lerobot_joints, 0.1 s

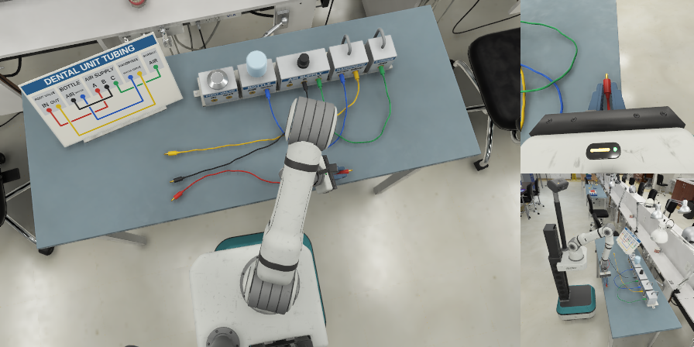R joints 23 52 139 54 -57 11, 359 -289 40, 8 -77 -63, -99 -11 1, 13. Torso joints 524. Base. Camera 108 18 1367, 21 -3 -98, -16 -99 0
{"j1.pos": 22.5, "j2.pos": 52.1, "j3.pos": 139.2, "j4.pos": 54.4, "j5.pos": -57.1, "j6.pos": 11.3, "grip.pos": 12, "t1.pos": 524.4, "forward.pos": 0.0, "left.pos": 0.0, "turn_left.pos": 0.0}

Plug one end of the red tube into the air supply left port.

{"j1.pos": 21.3, "j2.pos": 47.5, "j3.pos": 140.8, "j4.pos": 49.7, "j5.pos": -56.2, "j6.pos": 7.7, "grip.pos": 0, "t1.pos": 524.3, "forward.pos": 0.0, "left.pos": 0.0, "turn_left.pos": 0.0}
